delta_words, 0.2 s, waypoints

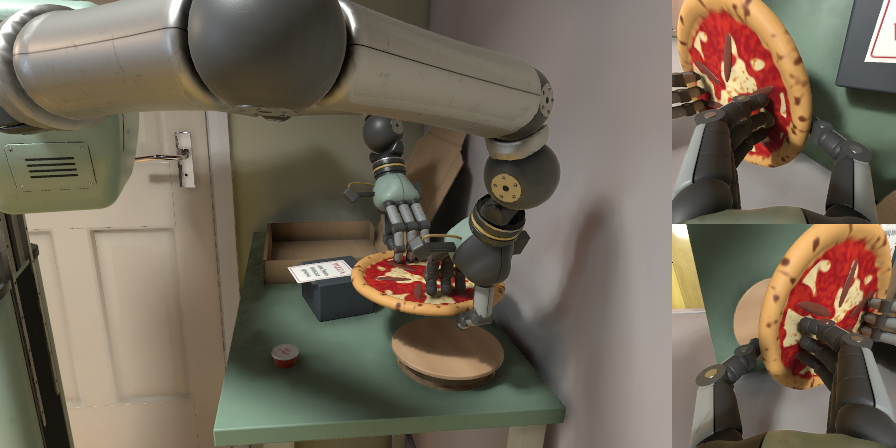R 167 311 623, -13 87 47, -23 -49 84, 41, tips 0 -33 145, 23 26 147, 0 26 147, -23 26 147. L 120 315 803, 14 86 -49, -23 51 83, 40, tips 0 32 145, 23 -26 146, 0 -26 146, -23 -26 146. Base. Camera 440, 0 30 95, 100 0 0

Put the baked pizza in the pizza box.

R left 3 up 4 away 5 tipaway 0 close 15t500506499i500500500m500500500r500500500 L left 1 up 3 away 2 tipaway 0 close 15t500496498i500500500m500500500r500500500 B500500500
